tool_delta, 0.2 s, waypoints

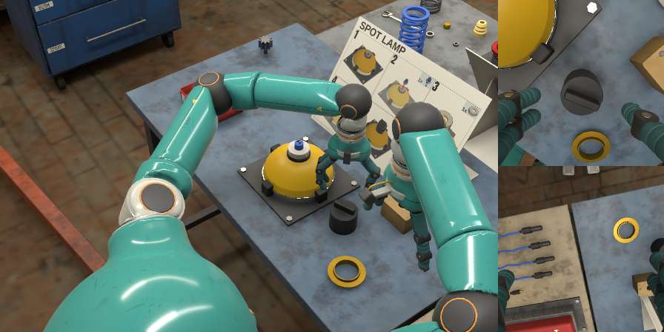R 224 873 706, 0 100 0, -43 0 90, 126, tips 0 -75 146, 12 74 147, -12 74 147. L 182 1071 1001, 1 100 -1, 97 -1 -24, 78, tips 0 48 145, 12 -47 147, -12 -48 147. Base. Camera 1193, -2 71 70, 100 3 0

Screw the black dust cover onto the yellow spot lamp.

R500500501500500500500 L500500510500500480501t500500500i500500500m500500500 B499500500
